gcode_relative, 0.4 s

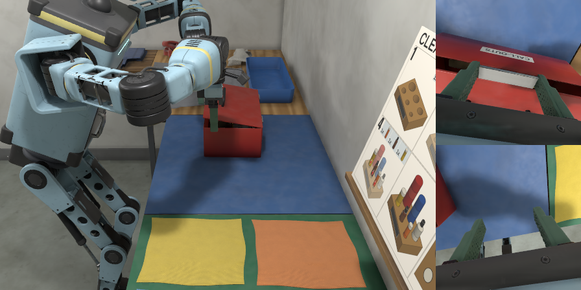R 439 -203 232, 1 -2 -100, 2 -100 2, 70. L 389 157 161, 8 0 -100, 2 100 0, 80. Base. Camera 460 -1313 769, -1 87 -48, 100 1 0

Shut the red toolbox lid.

T2 G91 G1 X-3.4 Y1.0 Z-25.7 A0.2 B-6.2 C0.1 S60.2
